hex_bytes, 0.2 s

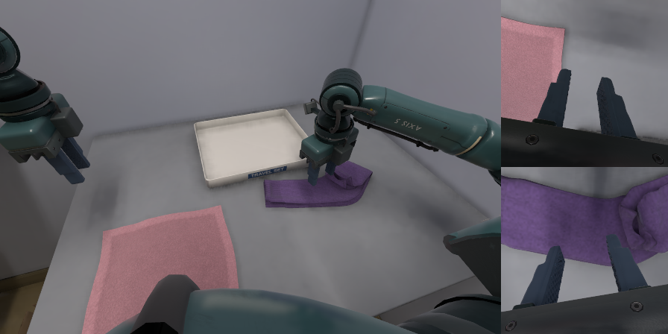R 167 375 355, 8 99 5, 85 -10 52, 44. L -314 284 281, 1 100 1, -25 -1 97, 29. Base. Head -17 45. Camera 1262, 0 70 71, 100 0 0

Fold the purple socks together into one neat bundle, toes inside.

9095FE7BC82E7B5AE798E800800800800800800BD9800800800800800
